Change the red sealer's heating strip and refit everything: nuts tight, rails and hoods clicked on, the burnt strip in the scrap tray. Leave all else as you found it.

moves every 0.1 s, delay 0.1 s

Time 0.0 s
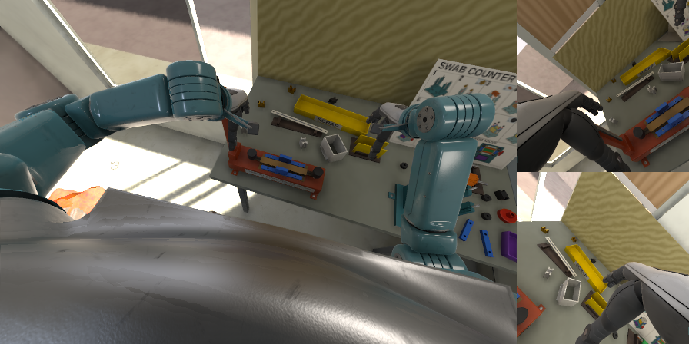C565 R577610325500600500523500597096t515488623i521606624m504606625e579605244 L487601326500600500477500403096t515512623i521394624m504394625e411574305

hold
R508499498 L500494500
R521498496500501500500 L500485500
R534498494500502500500 L501474500
R544498492500503500500 L501464500e507477516
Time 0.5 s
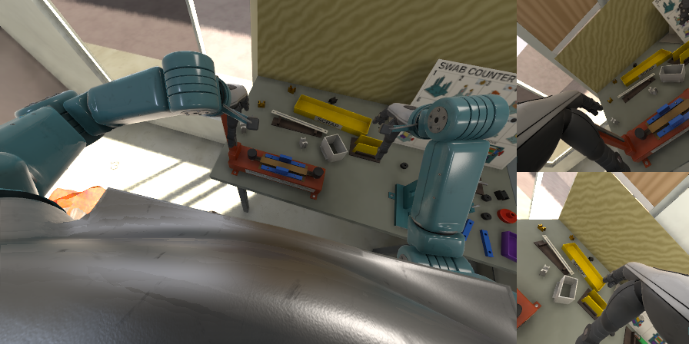C565 R582609324500600500524500597096t515488623i521606624m504606625e581605243 L487597326500600500477500403096t515512623i521394624m504394625e412573306

R549500491 L500458500e505463520
R550503491500502500500 L499457500e503457520
R547508491500503500500 L499459500e502457516
R544512492 L500461500e501457512
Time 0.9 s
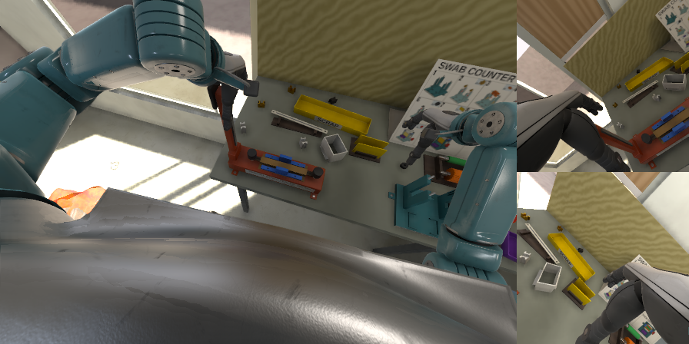C565 R603610320500600500528500596096t515488623i521606624m504606625e590603239 L487579326500600500477500403096t515512623i521394624m504394625e414560313

R536513493500502499500 L500467500e499461508
R526511495 L500476500e499469504
R515508497 L500486500e498482502
R506503499 L500494501e499491500
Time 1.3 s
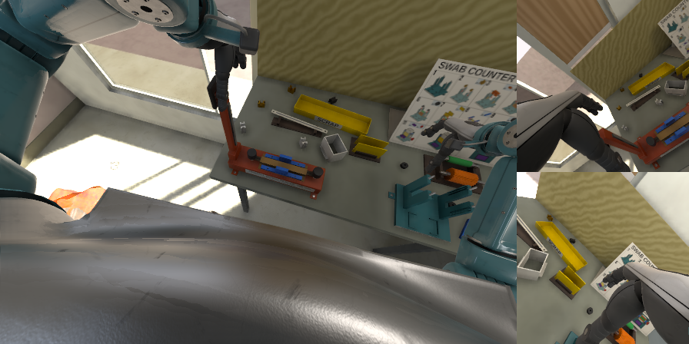C565 R616615318500600500530500595096t515488623i521606624m504606625e595602234 L487567326500600500477500403096t515512623i521394624m504394625e414544317

L500499500
hold
hold
B499504500
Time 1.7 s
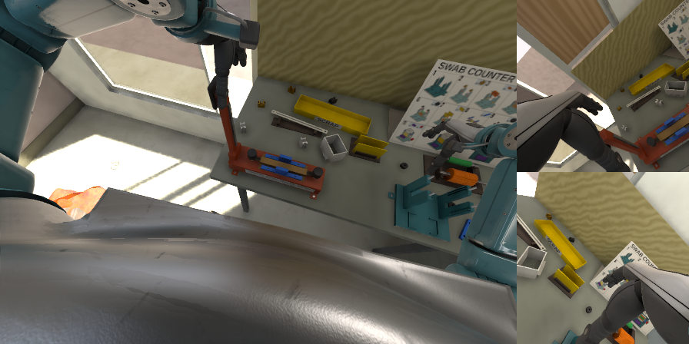C565 R617616318500600500530500595096t515488623i521606624m504606625e595602233 L487566326500600500477500403096t515512623i521394624m504394625e414542317

B497513500
B495526500
B493539500
B491550500
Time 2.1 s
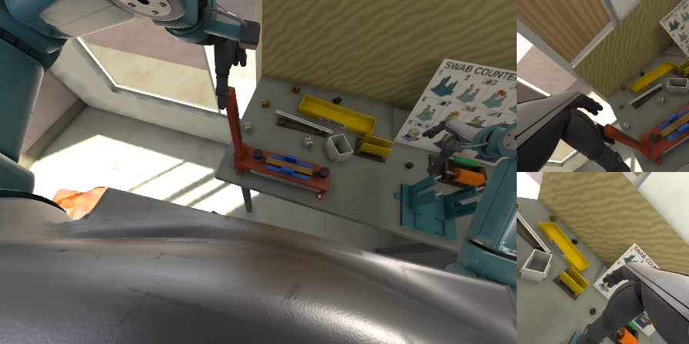C565 R617616318500600500530500595096t515488623i521606624m504606625e596602233 L487566326500600500477500403096t515512623i521394624m504394625e415542317

B489557500
B489560500
B489560500
B489558500
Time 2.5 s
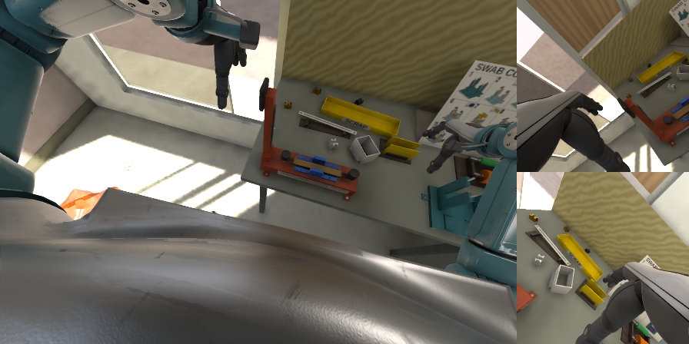C565 R617615318500600500530500595096t515488623i521606624m504606625e599602233 L487566326500600500477500403096t515512623i521394624m504394625e417542317

B490552500
B492544501
B494533501
B496521500
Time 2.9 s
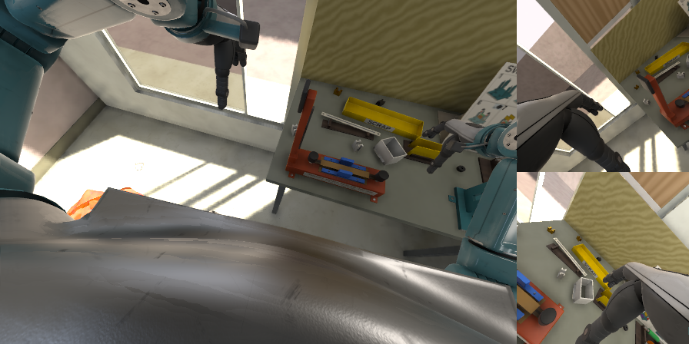C565 R617615318501600500530500595096t515488623i521606624m504606625e598602233 L488566326500600500477500403096t515512623i521394624m504394625e417542317

B498508499
hold
hold
hold
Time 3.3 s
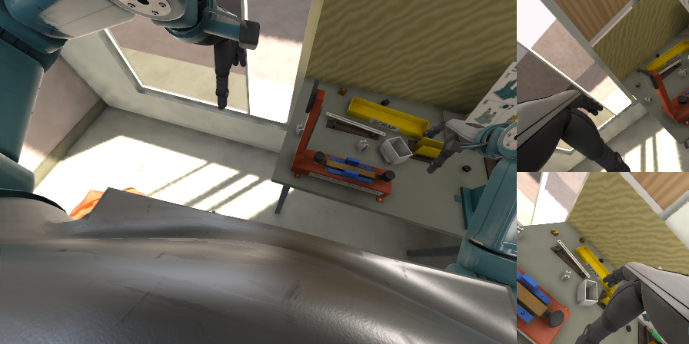C565 R617616318500600500530500595096t515488623i521606624m504606625e595602233 L487566326500600500477500403096t515512623i521394624m504394625e413542317

L498500501
hold
hold
hold
